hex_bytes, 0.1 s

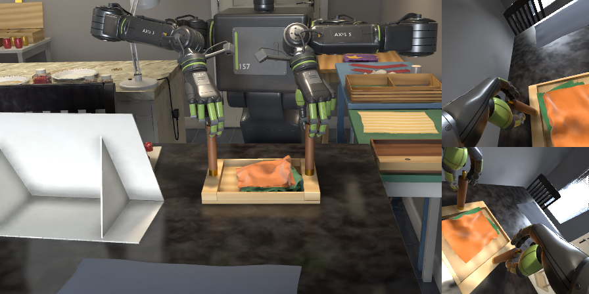R -42 419 1246, 1 100 0, 33 -1 -95, 36, tips 15 21 124, 24 72 125, 6 72 125, -10 40 66, -21 39 60. L 192 425 1228, 0 100 -1, -32 1 95, 35, tips 15 -22 125, 24 -72 125, 6 -72 125, -10 -40 66, -21 -39 60. Base. Camera 1482, -2 35 94, 100 4 0

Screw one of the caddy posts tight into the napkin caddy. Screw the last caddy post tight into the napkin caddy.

7F77FD810800800800A16800800800800800800800800800800800800800800800800800800800800800A1F800800800800800800800800800800800800800800800800800800
